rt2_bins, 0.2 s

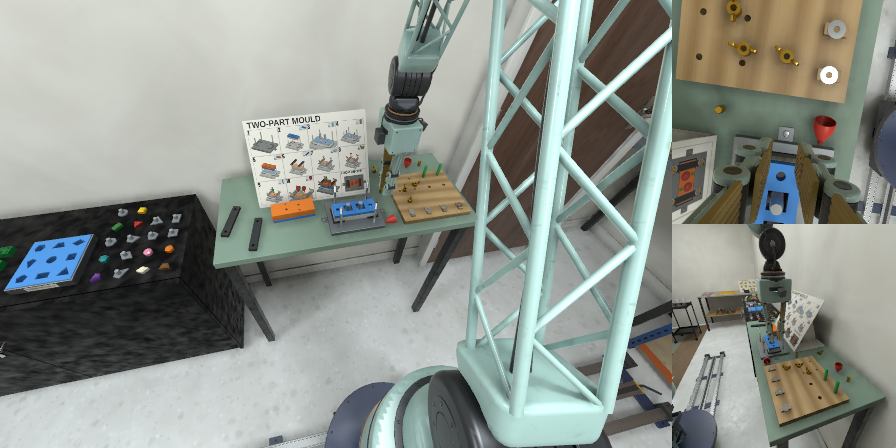R 683 -102 127, 0 2 -100, -100 -1 0, 26. Camera 55 195 726, 63 -13 -76, -20 -98 0

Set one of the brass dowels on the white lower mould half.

0 155 115 127 128 128 128 218
